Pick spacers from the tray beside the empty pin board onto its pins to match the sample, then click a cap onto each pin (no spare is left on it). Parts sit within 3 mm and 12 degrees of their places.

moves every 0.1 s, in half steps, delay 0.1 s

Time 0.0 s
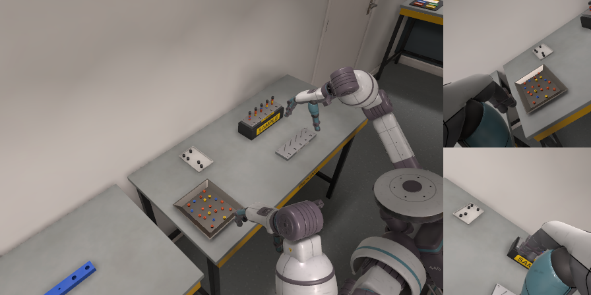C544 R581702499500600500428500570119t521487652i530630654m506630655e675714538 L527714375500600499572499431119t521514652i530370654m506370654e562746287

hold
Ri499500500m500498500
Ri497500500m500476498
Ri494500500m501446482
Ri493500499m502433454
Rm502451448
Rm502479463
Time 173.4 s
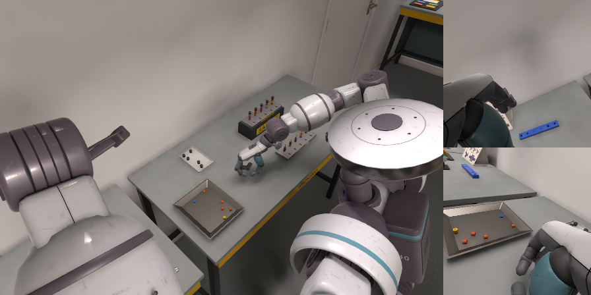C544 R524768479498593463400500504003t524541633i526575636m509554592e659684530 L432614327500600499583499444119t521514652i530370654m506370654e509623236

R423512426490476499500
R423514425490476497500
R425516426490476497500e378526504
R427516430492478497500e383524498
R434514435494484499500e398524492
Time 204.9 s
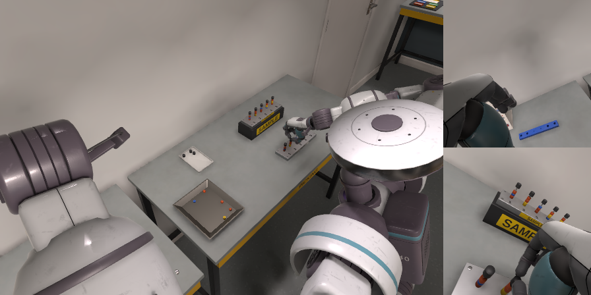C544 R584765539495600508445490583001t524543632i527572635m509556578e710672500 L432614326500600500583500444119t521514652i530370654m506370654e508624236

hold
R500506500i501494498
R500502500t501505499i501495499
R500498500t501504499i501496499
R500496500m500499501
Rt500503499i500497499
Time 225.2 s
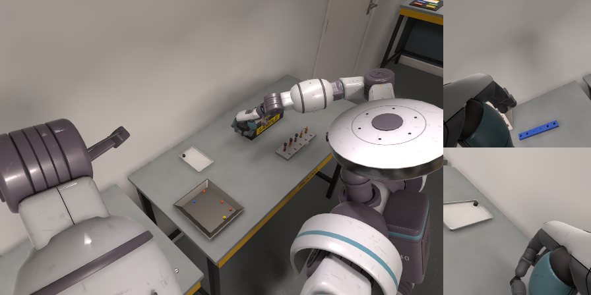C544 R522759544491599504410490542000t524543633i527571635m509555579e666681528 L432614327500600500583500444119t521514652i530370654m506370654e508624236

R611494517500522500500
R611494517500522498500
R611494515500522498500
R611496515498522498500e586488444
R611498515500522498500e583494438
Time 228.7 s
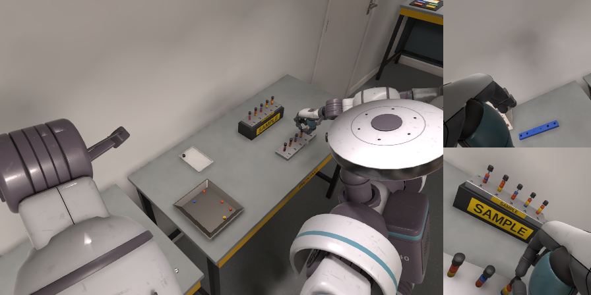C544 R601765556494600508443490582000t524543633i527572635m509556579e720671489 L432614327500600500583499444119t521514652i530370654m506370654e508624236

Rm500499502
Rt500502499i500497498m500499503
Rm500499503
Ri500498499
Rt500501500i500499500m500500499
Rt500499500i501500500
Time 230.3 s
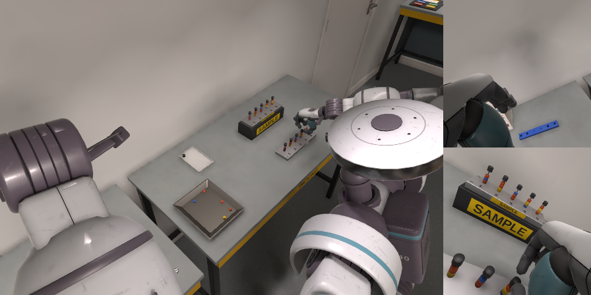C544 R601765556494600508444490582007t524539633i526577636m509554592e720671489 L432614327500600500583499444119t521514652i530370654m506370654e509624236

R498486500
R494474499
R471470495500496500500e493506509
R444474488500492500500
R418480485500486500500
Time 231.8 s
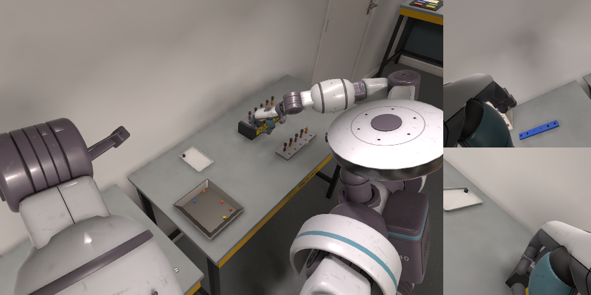C544 R542757545492600505413490549007t524539634i526577636m509554592e684678520 L432614327500600499583499444119t521514652i530370654m506370654e509623236

R395506480500476502500e408506541
R395504482500476502500e407510535
R397508482500476500500e405512531
R397510480500476502500e405508527
R397510480500476502500
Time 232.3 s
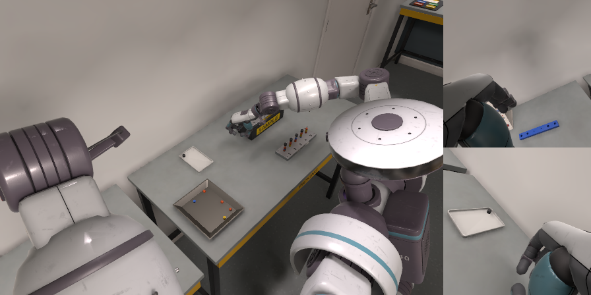C544 R514759540491600503404491528007t524539634i526577636m509554592e659681531 L432614327500600499583499444119t521514652i530370654m506370654e509623236

R395508482500476502500
R395510482500476502500
R397514480500476500500
R397514480500476500500
R397514482500476502500
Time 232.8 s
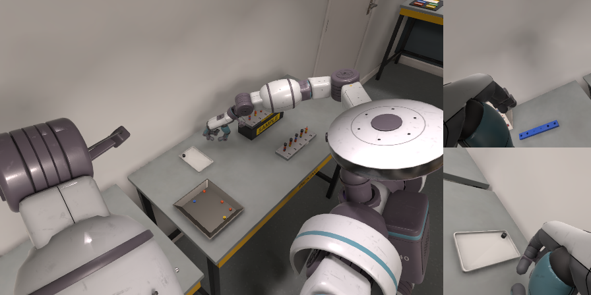C544 R485762535491600501401491506007t524539634i526577636m509554592e631684535 L432614327500600499583499444119t521514652i530370654m506370654e509623236

R397516482500476502500e394514492
R397518482500476502500
R397520480500476502500
R405528481502480500500
R416528484502484502500
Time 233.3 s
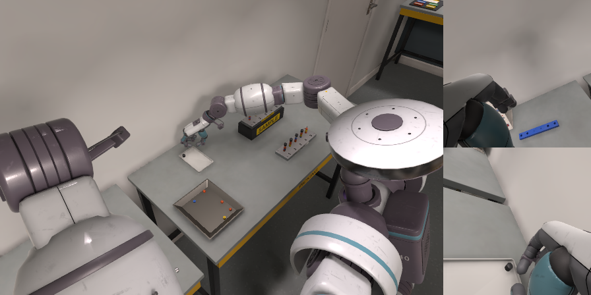C544 R457767529491600498402491483007t524539634i526577636m509554592e601690532 L432614327500600499583499444119t521514652i530370654m506370654e509623236

R440528489500490502500
R467524494
R488514499
R498504500e496494500
hold
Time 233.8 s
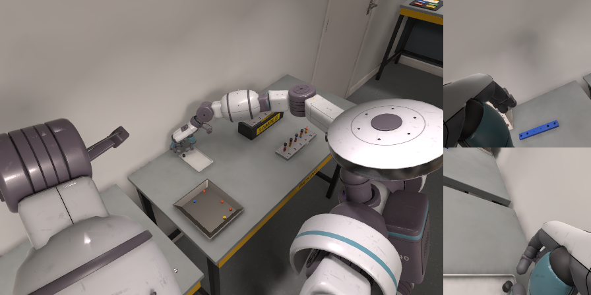C544 R446772527491600498403490477007t524539634i526577636m509554592e586697527 L431614327500600500583499444119t521514652i530370654m506370654e509623236

hold
R502512496
R501524492
R501528494
R500520498
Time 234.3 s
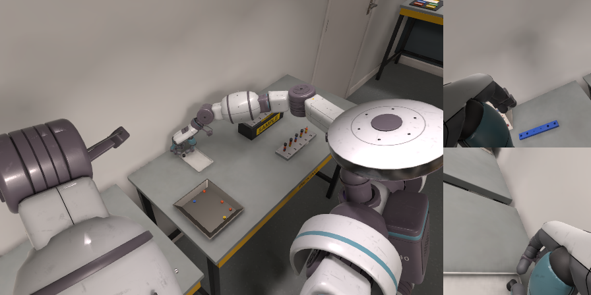C544 R446776526490600498403490477007t524539634i526577636m509554592e586698527 L431614327500600500583499444119t521514652i530370654m506370654e508624236

R500510500
hold
hold
Rt500502500i500498500
Rt501505500i501495500
Ri501495500
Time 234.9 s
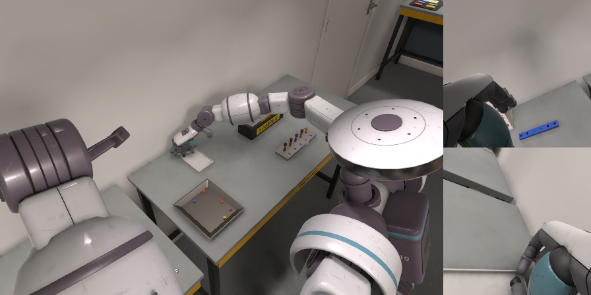C544 R446777526490599498403490477005t524540633i526576636m509554592e586699527 L432614327500600500583499444119t521514652i530370654m506370654e509624236

Rt500504500i500495500
Rt500503500i501495500
Rt500498499i500499499
Rt500501498i500497498m500500499
Rt501504497i501495497m500500496
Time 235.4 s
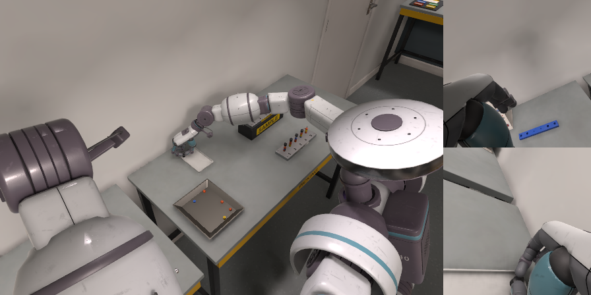C544 R446777526490600498403490477000t524542634i527571636m509554592e586699527 L432614327500600500583499444119t521514652i530370654m506370654e509624236

Rt501507497i501494497
R500492500m500500496
R502482500t501508497i501493497m500500496
R508468503m500500496
R521458506500502500500m500500496
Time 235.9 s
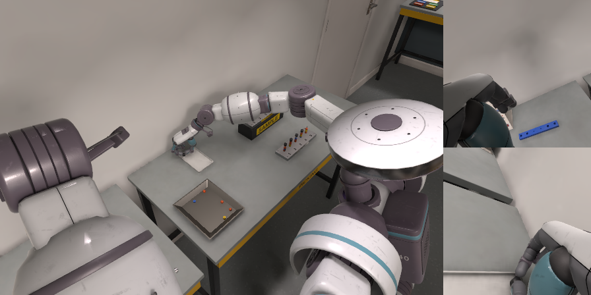C544 R446775526490599498403490477000t524543633i527571636m509554586e586698527 L431614327500600500583499444119t521514652i530370654m506370654e508624236

R548454513500508500500m500500496e555460524
R577456519500514500500
R597464523500520500500m500500496
R604470524500522500500
R606478524498522498500
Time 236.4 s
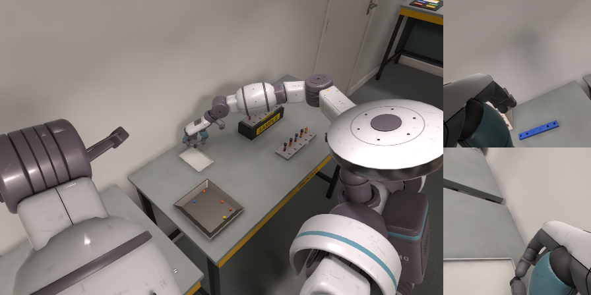C544 R464764530490599500401490489000t524543633i527571636m509555580e604689533 L431614327500600500583499444119t521514652i530370654m506370654e508624236

R604482524498522498500m500501499e606474510
R604486524500522498500e605476504
R604486524500522498500e602484498
R606488526498522500500e608486493
R606490526498522500500
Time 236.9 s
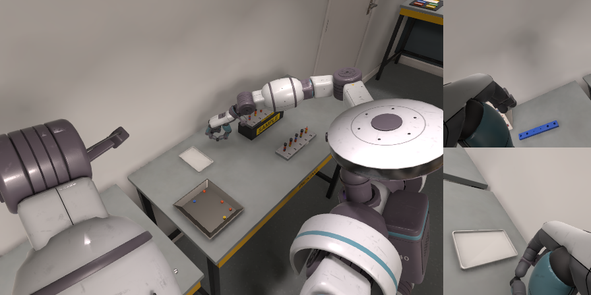C544 R492760537490599502401490510000t524543633i527571636m509555579e633683535 L431614327500600500583499444119t521514652i530370654m506370654e508624236

R606492526500524498500
R606492524500524498500
R606494524500522498500
R606494526500522498500
R606494526500522498500
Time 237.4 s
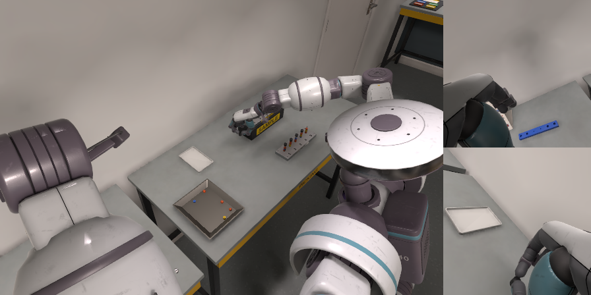C544 R522757544490599504406489531000t524543633i527571636m509555579e662681530 L432614327500600500583500444119t521514652i530370654m506370654e508624236

R606498524500522498500
R606498524500524498500
R606498524500524500500
R606498524500522500500
R606498524500522498500
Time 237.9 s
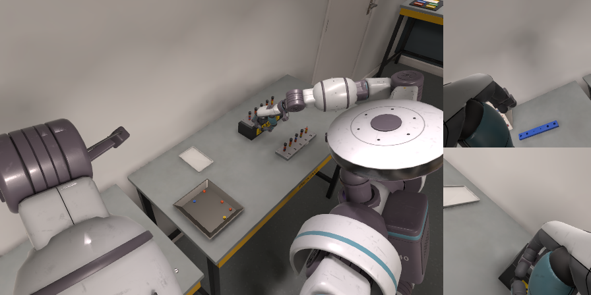C544 R551757551491599505415489551000t524543633i527571636m509555579e687678519 L432614327500600500583500444119t521514652i530370654m506370654e508624236

R606500526500524498500e574492447
R606502526500524500500
R604502524500522500500
R606506524498522498500
R606504524500522498500
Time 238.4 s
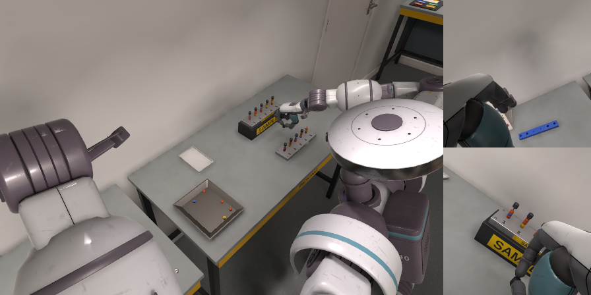C544 R579757558492599507428490568000t524543633i527571636m509555579e707675503 L432614327500600500583499444119t521514652i530370654m506370654e508624236

R604504524500522500500e553496439
R599508523500520500500
R591512522500516498500
R568516516500510498500
R542516511
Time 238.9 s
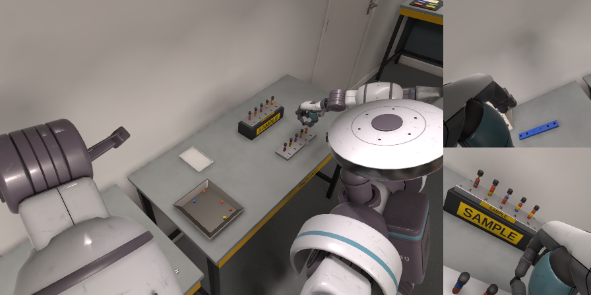C544 R606759564494600508441490580000t524543633i527571636m509555579e721672487 L432613327500600500583500444119t521514652i530370654m506370654e508624236

R521510506
hold
hold
hold
R500506500
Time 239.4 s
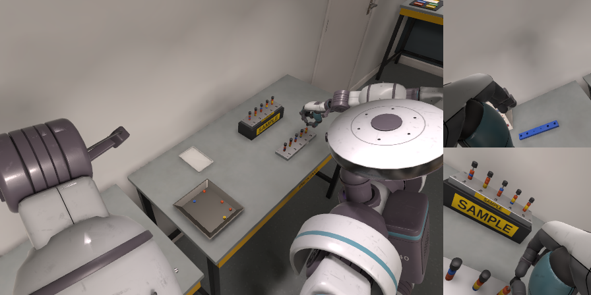C544 R610761565494600508441490581000t524543633i527571636m509555579e723671485 L431614327500600500583499444119t521514652i530370654m506370654e509624236

R500510500
R500512500
R500512500
R500512500
R500510500
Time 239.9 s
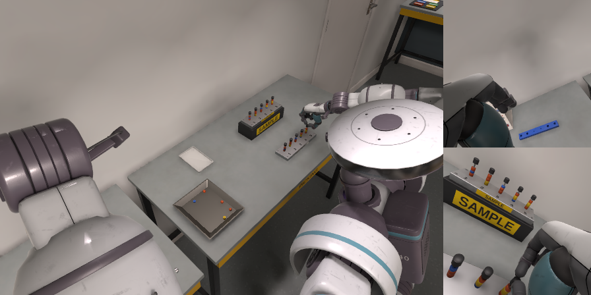C544 R610764565494600508441490580000t524543633i527571636m509555579e722671485 L431614327500600500583499444119t521514652i530370654m506370654e509623236

R500508500e500510500
R500510500
R500512500
R500516500
hold
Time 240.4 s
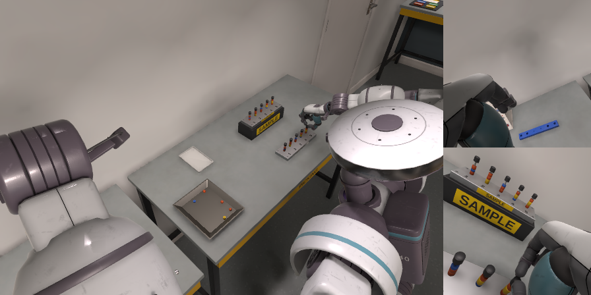C544 R610765565494599508441490580000t524543633i527571636m509555579e722673486 L432614326500600500583500444119t521514652i530370654m506370654e508624236

hold
R500506500t501506498i501493497
R500500500t501505499i501494498
R500496500t501504499i501495498
R500494500t501503499i501496498
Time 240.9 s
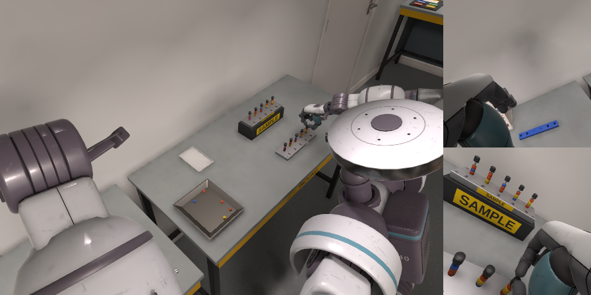C544 R610765565494600508441490580000t524543633i527571636m509555579e722672486 L431614327500600500583499444119t521514652i530370654m506370654e508624236

Rm500500501
Rm500500502
Rt500503499i500497498m500500503
hold
Rt500502499i500498499
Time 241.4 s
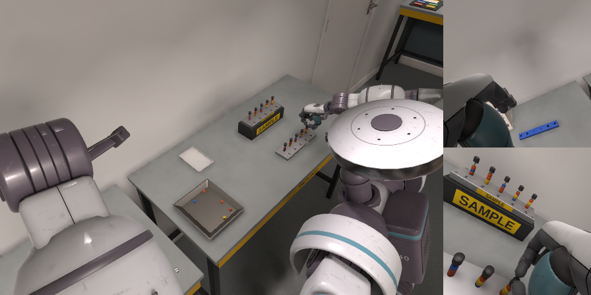C544 R610765565494600508441490580000t524542634i527571636m509555581e722672486 L432613327500600500583499444119t521514652i530370654m506370654e509624236

Rt500501500i500499500m500500499
Rt500499500i500501500
hold
R500500500t500498500i500502500
Rt500496500i499506500m500499505
Rt500493499i499508499m500499508
Rt500491500i499510499m500499509
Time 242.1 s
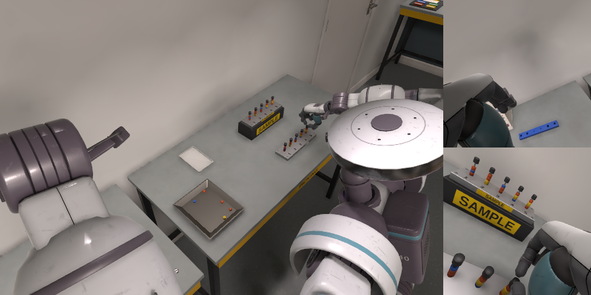C544 R610764565494600508441490580003t524540634i527573636m509555582e722672485 L432614327500600500583499444119t521514652i530370654m506370654e509624236

Rt500490500i499511499m500500507
Rt500489500i499511500
Rt499489504i498511502
Rt498490508i498509506
Rt498495505m499500501
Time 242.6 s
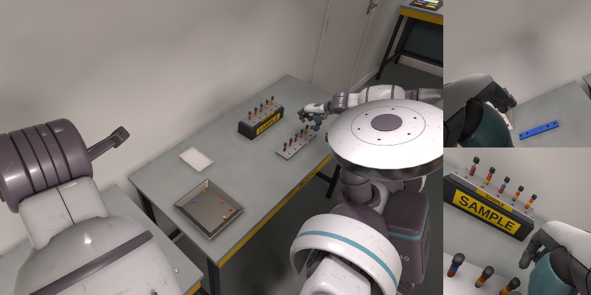C544 R610764565494600508441490580027t524525634i525590635m509554592e722672485 L432614327500600500583499444119t521514652i530370654m506370654e508624236

hold
hold
hold
R500498500t501500500
R500484500
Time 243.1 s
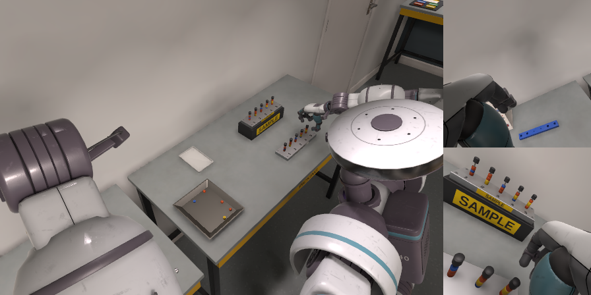C544 R610764565494600508441490580034t522520639i523596641m508554593e722672485 L432614327500600500583499444119t521514652i530370654m506370654e508624236

R500466498
R501442488e516490478
R503422473e520490467
R507416455e529486454
R507420437e528484450
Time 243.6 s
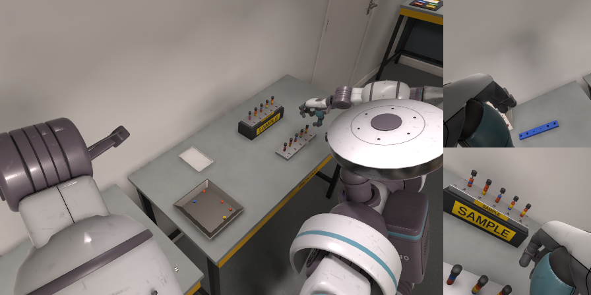C544 R610752562494600508442490581034t523520639i523596641m508554593e725670481 L431614327500600499583499444119t521514652i530370654m506370654e509623236

R508430429e526484449
R506444429e526488449
R505462443
R504476463
R502488484
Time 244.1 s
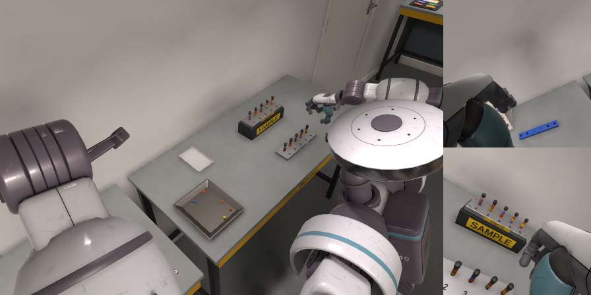C544 R612735545494599508442490580034t523520639i523596641m508554593e733667467 L431614326500600500583499444119t521514652i530370654m506370654e508624236

hold
hold
hold
hold
R500500498
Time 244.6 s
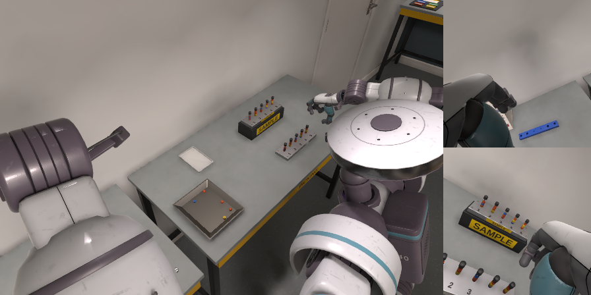C544 R612734543494600508441490580034t523520639i523596641m508554593e733666466 L431614327500600500583499444119t521514652i530370654m506370654e508624236

hold
hold
hold
hold
hold
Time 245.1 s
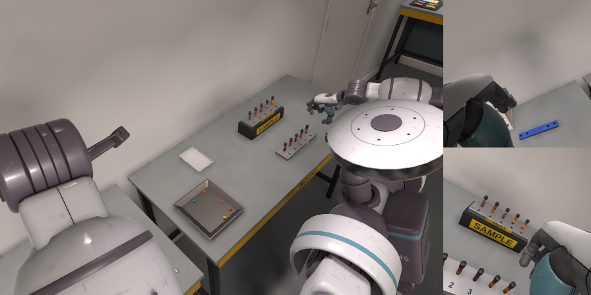C544 R612734543494600508441490580034t523520639i523596641m508554593e733666466 L432614327500600500583499444119t521514652i530370654m506370654e508624236

hold
hold
hold
hold
hold
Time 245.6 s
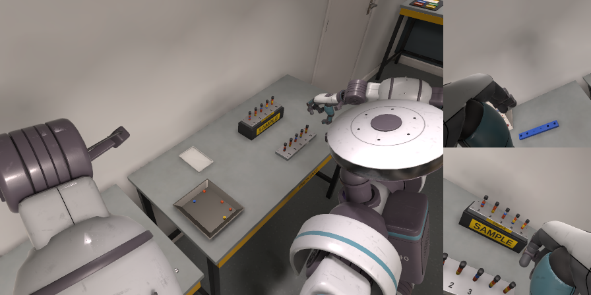C544 R612734543494600508441490580034t523520639i523596641m508554593e733666466 L432614327500600500583499444119t521514652i530370654m506370654e508624236

done
